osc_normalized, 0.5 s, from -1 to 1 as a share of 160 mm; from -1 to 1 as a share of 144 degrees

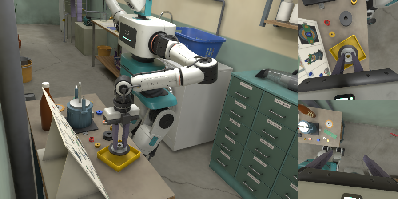R 340 -278 1206, 0 0 -100, 0 -100 0, 128. L 352 448 831, 0 0 -100, -100 -1 0, 27. Base. Camera 699 1192 1432, -47 -77 -43, -87 48 11

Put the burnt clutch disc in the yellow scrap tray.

[0.000, 0.000, 0.000, 0.000, 0.000, 0.000, -1.00, 0.005, 0.012, -0.227, 0.000, 0.000, 0.000, 1.00, 0.000, 0.000, 0.000]
